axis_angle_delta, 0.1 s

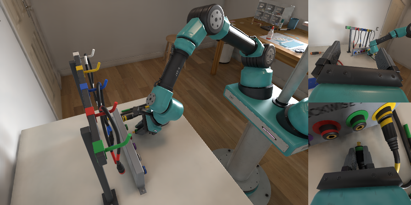R 740 -57 32, 62 -27 -73, -14 -96 24, 21. L 347 405 339, 85 -46 28, -47 -88 0, 94. Camera 864 480 665, -25 -72 -65, -94 33 1

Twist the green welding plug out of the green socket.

right position: -0.1 0.1 -0.6; rotation: 0.90 0.13 -0.42 4.7; gripper: 3.2
left position: 0.0 0.0 0.0
